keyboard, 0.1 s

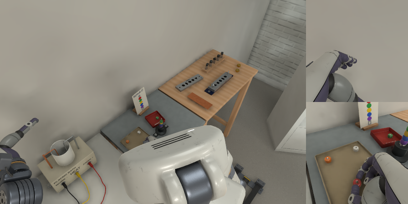R -53 1088 672, -56 83 2, 5 0 100, 5, tips 18 32 107, 18 60 108, 7 44 68, -10 41 61, -22 40 55. L -386 478 387, 3 3 100, 99 16 -3, 96, tips 15 12 123, 21 -106 124, 4 -106 125, -13 -107 122, -28 -104 102. Base. Camera 1098, 0 73 69, 100 0 0

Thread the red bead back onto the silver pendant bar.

R> d4 r11 w4 x3
